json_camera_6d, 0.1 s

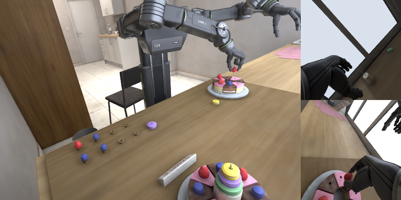R 402 -148 771, 11 86 50, 98 -2 -18, 8, tips 13 25 104, 13 55 105, 5 38 52, -9 35 47, -18 35 43. L 549 -276 645, 25 96 10, -34 -1 94, 60, tips 13 -3 105, 17 -76 105, 4 -75 105, -10 -76 102, -23 -77 91. Base. Camera 369, -11 -89 -44
{"right": {"position": [0.402, -0.148, 0.771], "rotation": [0.140, -0.515, 0.846, 0.984, -0.023, -0.177], "gripper": 0.008, "thumb": [0.013, 0.025, 0.104], "index": [0.013, 0.055, 0.105], "middle": [0.005, 0.038, 0.052], "ring": [-0.009, 0.035, 0.047], "little": [-0.018, 0.035, 0.043]}, "left": {"position": [0.549, -0.276, 0.645], "rotation": [-0.908, 0.267, -0.324, -0.339, -0.010, 0.941], "gripper": 0.060, "thumb": [0.013, -0.003, 0.105], "index": [0.017, -0.076, 0.105], "middle": [0.004, -0.075, 0.105], "ring": [-0.010, -0.076, 0.102], "little": [-0.023, -0.077, 0.091]}, "base": [0.000, 0.000, 0.000]}

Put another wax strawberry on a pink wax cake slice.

{"right": {"position": [0.416, -0.139, 0.779], "rotation": [0.144, -0.516, 0.845, 0.983, -0.027, -0.184], "gripper": 0.000, "thumb": [0.014, 0.035, 0.101], "index": [0.015, 0.044, 0.102], "middle": [0.005, 0.037, 0.053], "ring": [-0.009, 0.036, 0.047], "little": [-0.018, 0.035, 0.042]}, "left": {"position": [0.549, -0.276, 0.644], "rotation": [-0.908, 0.267, -0.323, -0.338, -0.010, 0.941], "gripper": 0.060, "thumb": [0.013, -0.003, 0.105], "index": [0.017, -0.076, 0.105], "middle": [0.004, -0.075, 0.105], "ring": [-0.010, -0.076, 0.102], "little": [-0.023, -0.077, 0.091]}, "base": [0.000, 0.000, 0.000]}
